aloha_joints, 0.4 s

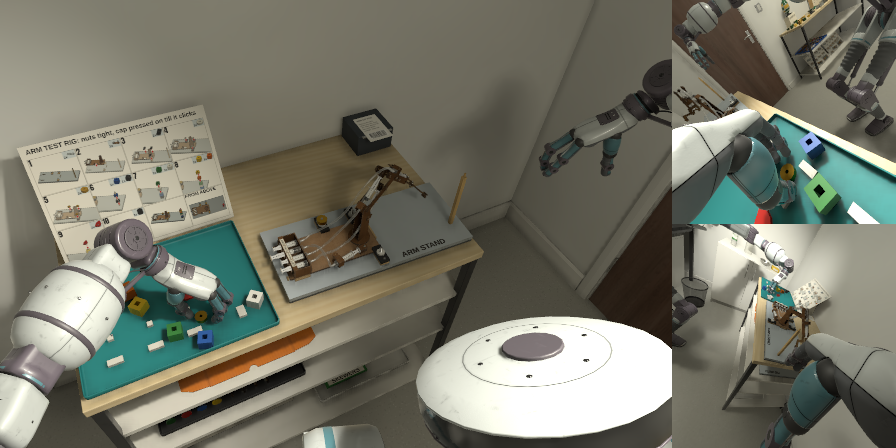R joints -22 127 52 65 149 -82 -83, 805 -449 222, 0 1 -100, 9 100 1, 119, tips 21 -14 152, 30 130 154, 6 130 155. L joints 94 81 -60 103 121 -79 -77, 593 444 28, 0 -1 -100, 5 100 -1, 40, tips 21 -28 153, 34 -88 154, 9 -88 154. Torso joints 292. Base. Camera -36 240 1015, 66 -9 -75, -10 -99 4
[1.640, 1.419, -1.056, 1.796, 2.117, -1.377, -1.337, 0.34, 0.021, -0.028, 0.153, 0.034, -0.088, 0.154, 0.009, -0.088, 0.154, -0.392, 2.218, 0.913, 1.132, 2.594, -1.434, -1.445, 1.00, 0.021, -0.014, 0.152, 0.030, 0.130, 0.154, 0.006, 0.130, 0.155, 0.292, 0.000, 0.000, 0.000]

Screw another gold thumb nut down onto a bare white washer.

[1.633, 1.418, -1.057, 1.795, 2.114, -1.370, -1.343, 0.30, 0.021, -0.031, 0.153, 0.034, -0.085, 0.154, 0.009, -0.085, 0.154, -0.392, 2.218, 0.913, 1.132, 2.594, -1.434, -1.445, 1.00, 0.021, -0.014, 0.152, 0.030, 0.130, 0.154, 0.006, 0.130, 0.155, 0.292, 0.000, 0.000, 0.000]
